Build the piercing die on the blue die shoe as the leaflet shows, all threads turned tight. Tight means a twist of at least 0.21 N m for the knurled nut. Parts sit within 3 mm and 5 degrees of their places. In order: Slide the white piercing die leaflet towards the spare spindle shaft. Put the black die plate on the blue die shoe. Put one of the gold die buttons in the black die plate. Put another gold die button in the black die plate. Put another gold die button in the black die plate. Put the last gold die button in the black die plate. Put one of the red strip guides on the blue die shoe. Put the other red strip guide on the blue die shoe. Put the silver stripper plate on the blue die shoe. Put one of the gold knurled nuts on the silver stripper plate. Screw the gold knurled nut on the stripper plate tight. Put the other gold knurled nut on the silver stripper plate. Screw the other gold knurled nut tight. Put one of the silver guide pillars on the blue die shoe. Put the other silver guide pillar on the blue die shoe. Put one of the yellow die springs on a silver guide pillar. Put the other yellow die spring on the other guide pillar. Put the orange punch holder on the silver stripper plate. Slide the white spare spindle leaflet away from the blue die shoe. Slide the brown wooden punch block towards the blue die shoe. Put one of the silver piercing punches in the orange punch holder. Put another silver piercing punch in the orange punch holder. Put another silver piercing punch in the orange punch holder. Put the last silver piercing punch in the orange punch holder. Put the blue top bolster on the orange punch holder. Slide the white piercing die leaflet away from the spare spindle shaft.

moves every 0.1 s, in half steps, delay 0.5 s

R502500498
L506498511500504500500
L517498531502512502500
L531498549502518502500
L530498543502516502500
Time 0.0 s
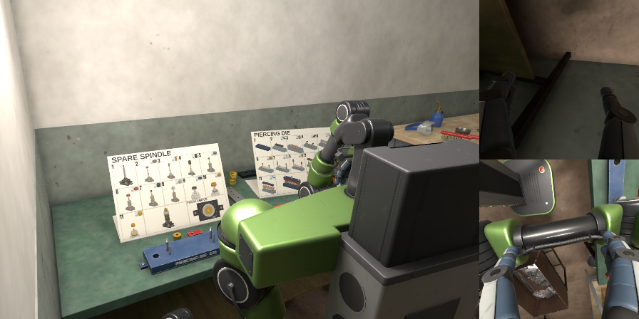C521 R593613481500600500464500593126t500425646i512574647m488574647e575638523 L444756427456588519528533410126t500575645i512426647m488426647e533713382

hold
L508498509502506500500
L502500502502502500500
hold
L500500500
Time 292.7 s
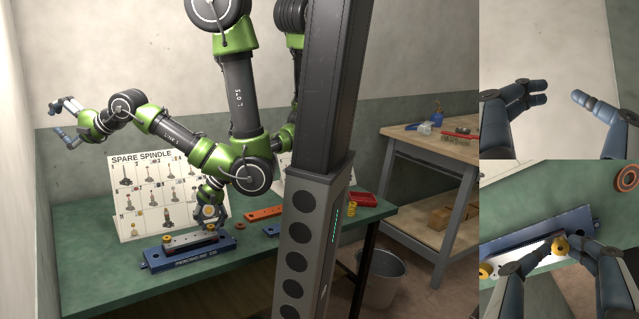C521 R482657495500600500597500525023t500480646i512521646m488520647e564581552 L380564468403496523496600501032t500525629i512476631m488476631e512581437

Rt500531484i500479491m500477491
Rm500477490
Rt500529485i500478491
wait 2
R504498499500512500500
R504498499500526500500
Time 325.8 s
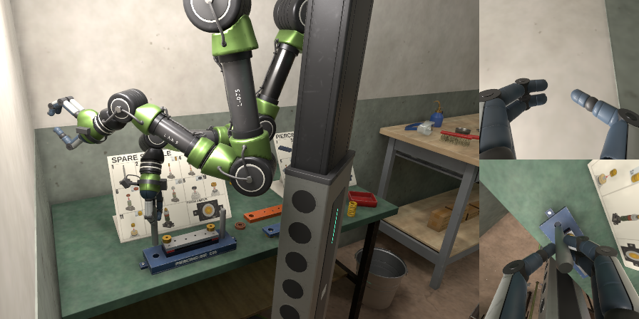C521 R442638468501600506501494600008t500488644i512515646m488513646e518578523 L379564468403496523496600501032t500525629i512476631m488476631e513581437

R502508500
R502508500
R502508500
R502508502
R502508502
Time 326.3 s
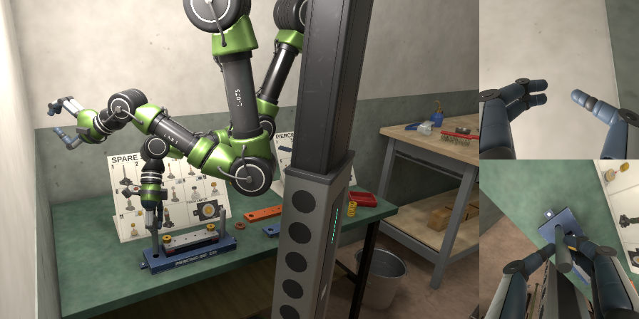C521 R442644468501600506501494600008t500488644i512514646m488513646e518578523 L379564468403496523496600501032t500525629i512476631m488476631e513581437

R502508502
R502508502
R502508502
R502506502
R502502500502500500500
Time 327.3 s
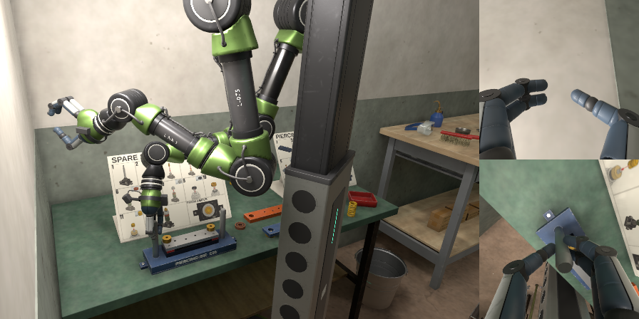C521 R442649468501600506501494600008t500488644i512514646m488513646e517578522 L379564468403496523496600501032t500525629i512476631m488476631e513581437

R502512502
R502518502
R502518502
R502512500
hold
hold
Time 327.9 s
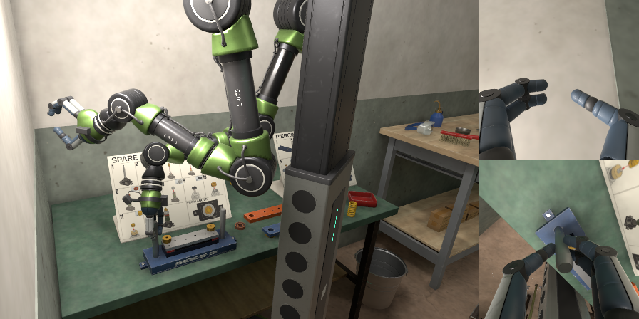C521 R442649468501600507501493600008t500488644i512514646m488513646e517578522 L379564468403496523496600501032t500525629i512476631m488476631e513581437

hold
R502502502t500512495i500487495m500487495
Rt500504498i500496498m500496498
Rt500499500i500501500m500501500
Rt500498500i500502500m500502500
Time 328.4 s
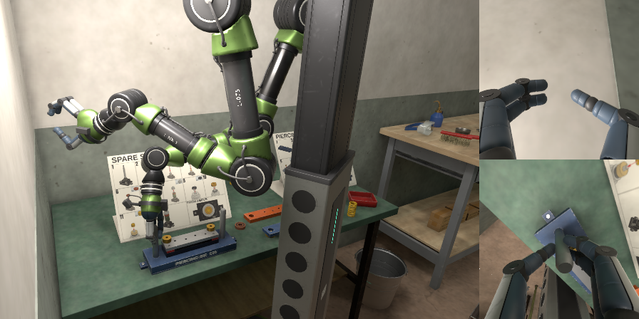C521 R442652468501600507501493600008t500488644i512514646m488513646e516578522 L379564468403496523496600501032t500525629i512476631m488476631e513581437

Rt500497500i500503500m500503500
Rt500496500i500504500m500504500
Rt500492500i500507500m500507500
Ri500505500
Ri500502500
Rt500498500m500501500
Rt500499500
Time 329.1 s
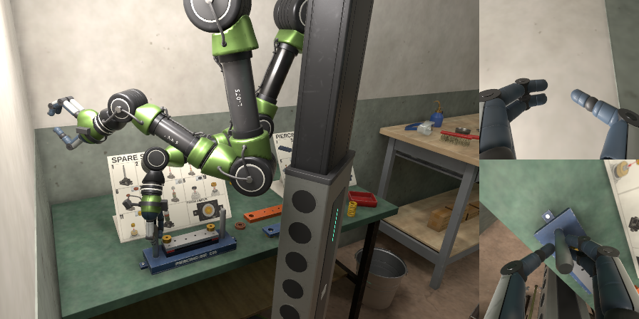C521 R442653468501600507501493600015t500485645i512518646m488516646e516577522 L379564468403496523496600501032t500525629i512476631m488476631e512581437

Rt500500501
Rt500500501
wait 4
R504498501
R504496501
hold
hold
hold
R504474501
R502446502t500495500i500504501m500505501
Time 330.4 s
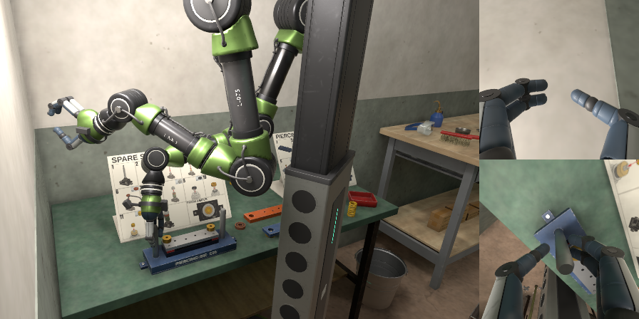C521 R442653468501600507501493600028t500477646i512523646m488522646e516577522 L379564468403496523496600501032t500525629i512476631m488476631e512581437

R501410506t500491500i500508501m500509501
R502392518500502500500i500508500m500508500
R501398553498508500500
R499416590498512498500
R503440620498516498500i500501500
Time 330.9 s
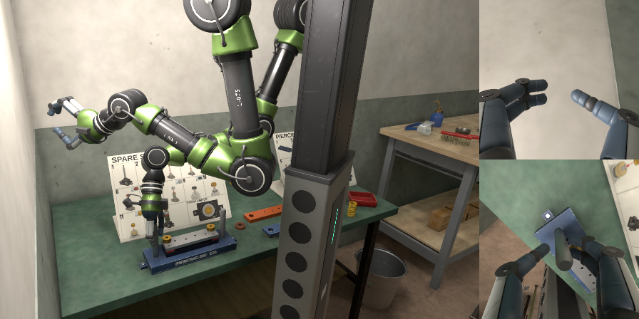C521 R442651468501600507501493600028t500477646i512523646m488522646e517578522 L379564468403496523496600501032t500525629i512476631m488476631e512581437

R506452634498516498500
R515460640498518498500
R521462639498518500500
R529462637498520500500
R535460634498520500500
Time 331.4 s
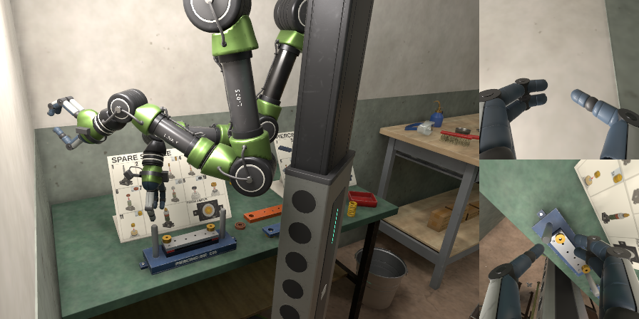C521 R442632477501600505505495600045t500468646i512531646m488531647e521579526 L379564468403496524496600501032t500525629i512476631m488476631e512581437

R540456631498522502500
R545450627498522502500
R549444625499524504500
R550436620497526505500
R549430616497528507500
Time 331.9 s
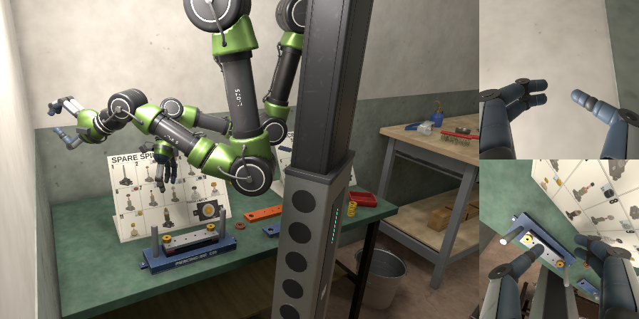C521 R445623506502600502518497598045t500468646i512531646m488531647e531582535 L379564468403496524496600501032t500525629i512476631m488476631e513581437

R545428615497530507500
R539432618500530508500
R532442624502532508500
R524464632503530505500
R519486637505528503500
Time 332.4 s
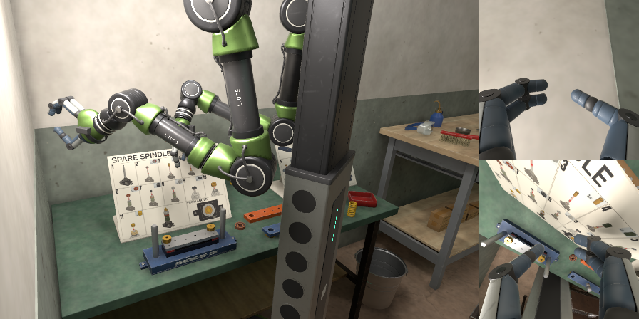C521 R455612532499600499535501594045t500468646i512531646m488531647e542584538 L380564468403496524496600501032t500525629i512476631m488476631e513581437

R517512637506524501500
R520530635506520499500
R526546631505518497500
R533558626505514497500
R542568620505512495500
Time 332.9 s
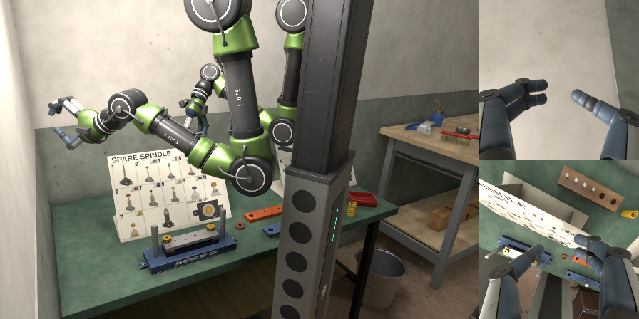C521 R462600557493600499554504584046t500468646i512531646m488531647e545584538 L380564468403496524496600501032t500525629i512476631m488476631e512581437

R549574614505510495500
R555578607503510495500
R562582599501508496500
R569586592501508496500
R573590585499506496500
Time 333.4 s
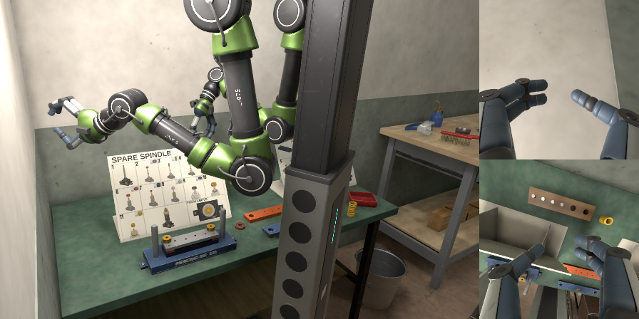C521 R467608584494600503565502576046t500468646i512531646m488531647e541584541 L379564469403496524496600501032t500525629i512476631m488476631e512581437

R579594573499506496500
R581598565497504497500
R581602552497504497500
R576604541498504498500
R561596526498502498500
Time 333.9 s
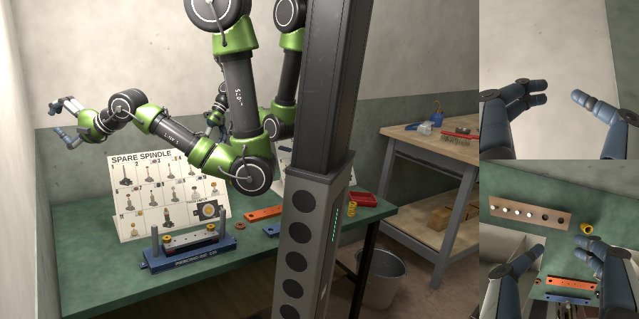C521 R480624605498600504569499572046t500468646i512531646m488531647e540583545 L380564469403496524496600501032t500525629i512476631m488476631e513581437

R539580512
R519550504
hold
hold
hold
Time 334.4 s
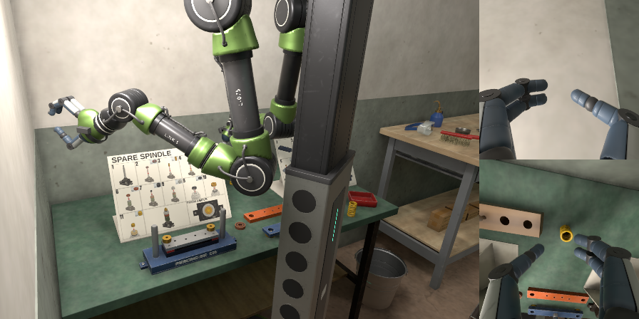C521 R496646617499600501572500570046t500468646i512531646m488531647e541583549 L380564469403496524496600501032t500525629i512476631m488476631e513581437

hold
hold
hold
R500498498
hold
hold
